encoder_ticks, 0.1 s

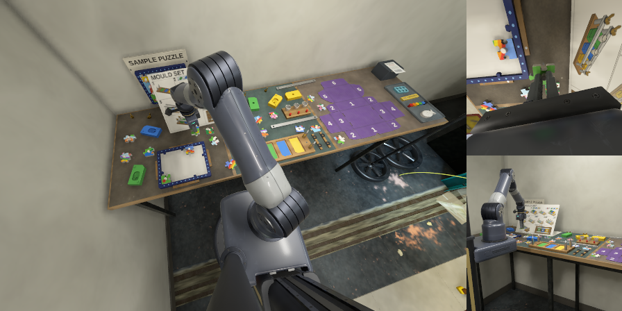R joints -30 55 68 -1 57 -78, 551 270 78, 0 -1 -100, 95 31 0, 10. Torso joints 524. Base. Camera 25 145 732, 46 -7 -89, -15 -99 0
1711,2674,2816,2037,2697,1162,10,524,0,0,2048

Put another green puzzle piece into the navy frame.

1675,2639,2869,2038,2681,1335,6,524,0,0,2048
